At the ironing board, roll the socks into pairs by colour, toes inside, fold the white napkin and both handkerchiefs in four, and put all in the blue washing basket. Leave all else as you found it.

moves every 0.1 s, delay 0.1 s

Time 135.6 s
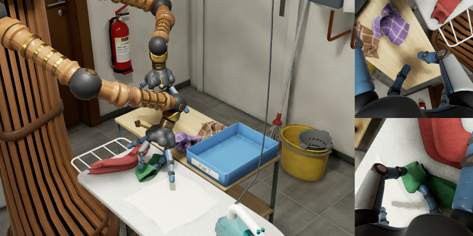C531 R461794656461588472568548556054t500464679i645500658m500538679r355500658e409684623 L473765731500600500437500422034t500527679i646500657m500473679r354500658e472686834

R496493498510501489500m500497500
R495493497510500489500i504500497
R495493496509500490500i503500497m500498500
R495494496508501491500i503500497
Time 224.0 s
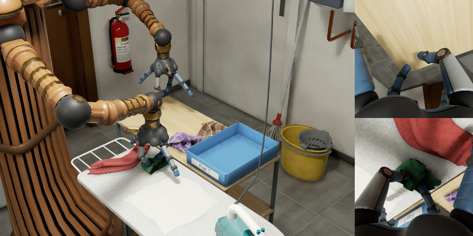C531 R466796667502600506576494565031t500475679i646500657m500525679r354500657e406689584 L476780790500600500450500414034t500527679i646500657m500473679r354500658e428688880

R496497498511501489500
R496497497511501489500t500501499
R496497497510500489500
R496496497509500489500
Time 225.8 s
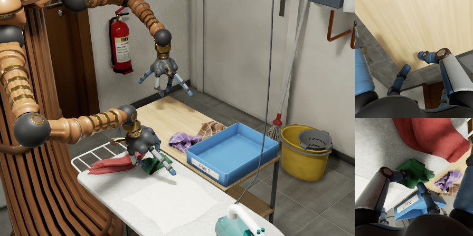C531 R462793665525593527569463563030t500475679i646500657m500525679r354500657e380694571 L476780790500600500450500414034t500527679i646500657m500473679r354500658e428687880

R493500495495498505500
R493501495493499506500
R494502495493499507500
R495503495493499507500
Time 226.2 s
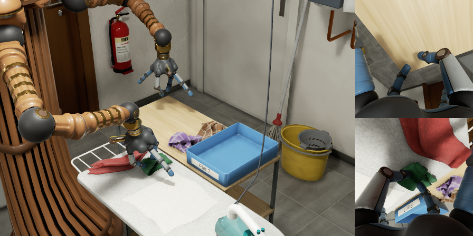C531 R459793663517596520569474567031t500475679i646500657m500525679r354500657e387689572 L476780790500600500450500414034t500527679i646500657m500473679r354500658e428687880

R496503496493500507500
R496504497496500505500
R497505498
R497506497
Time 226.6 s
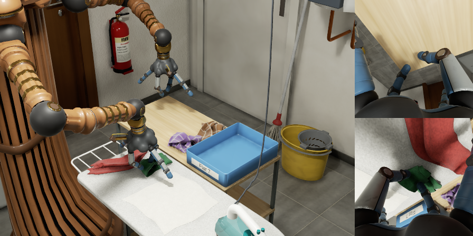C531 R458795661508599513571485569031t500475679i646500657m500525679r354500657e392688575 L477780790500600500450500414034t500527679i646500657m500473679r354500658e428687880

R497507498501500500500e500503501
R497507499e500503501
R498507499501500500500e500503501
R498506498
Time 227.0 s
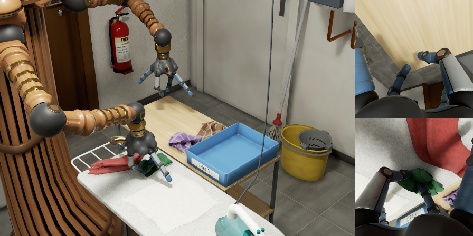C531 R457798660508599515571484569031t500475679i646500657m499525679r354500657e391689575 L476780790500600500450500414034t500527679i646500657m500473679r354500658e428687880

R498505498m501499500
hold
hold
hold
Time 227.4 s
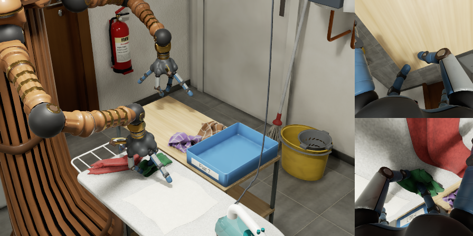C531 R457799660509598516571483568031t500475679i646500657m500525678r354500657e391689575 L476780790500600500450500414034t500527679i646500657m500473679r354500658e428688880

hold
Rm501499501
Rt500501499
R498503499500500500500t500505500m500501501
R497503498502500498500t500505500
R497503498503500497500t500505500m500501500
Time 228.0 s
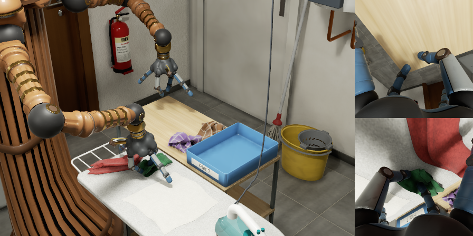C531 R458799660510598517571481568028t500477679i646500657m500525679r354500657e388690574 L477780790500600500450500414034t500527679i646500657m500473679r354500658e428688880

R496503497503500497500t500506500
R496503497502500498500t500505500
R496502498502500498500t500505500
R496503498503501497500t500506500m500499500
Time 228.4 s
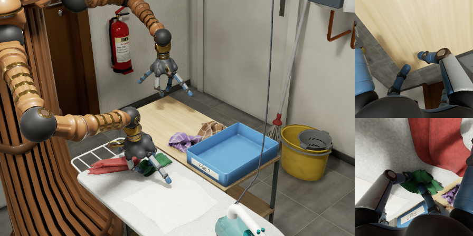C531 R457799660515597521570475567025t500484679i646500657m500528679r354500657e383691571 L476780790500600500450500414034t500527679i646500657m500473679r354500658e428687880

R496503497503501497500t500506500
R496502497503500497500t500506500
R496502497503500497500t500506499m500498499
R496502497503500497500t500506499
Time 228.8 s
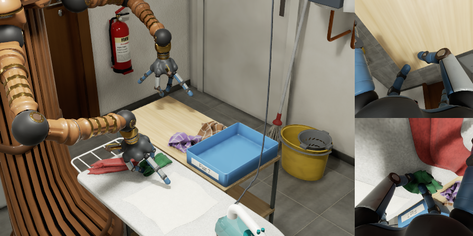C531 R456799659520595526569468565020t500490680i646500657m500530680r354500657e376694569 L476780790500600500450500414034t500527679i646500657m500473679r354500658e428687880

R497502498502500498500t500507501
R498501499502500499500t500506501
R498501499t500508494i498500502m500484493r502500502
R499502500500500500500t500516487i494500505m500471486r505500504
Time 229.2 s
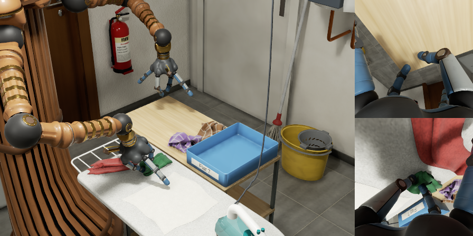C531 R455799658522593529568464564014t500497681i646500657m500531680r354500657e373694568 L476780790500600500450500414034t500527679i646500657m500473679r354500658e428687880

R499501500t500522481i492500506m500462477r508500506
Rt500519485i492500506m500467480r508500506
Rt500518486i492500506r508500506
R498500500i492500505r508500505
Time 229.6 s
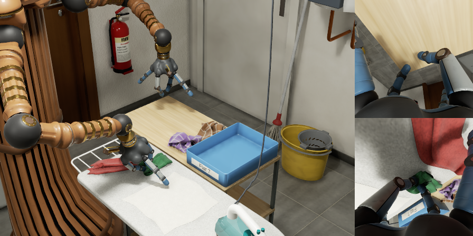C531 R456800658522593529568464564003t500501676i638500664m500523677r362500664e373694568 L477780790500600500450500414034t500527679i646500657m500473679r354500658e428687880

R499497500498500502500i492500505m500469481r508500505
R500494501496500504500i492500505r508500505
R501490503494500506500i492500504r506500504
R502487503492499508500i493500504r506500504
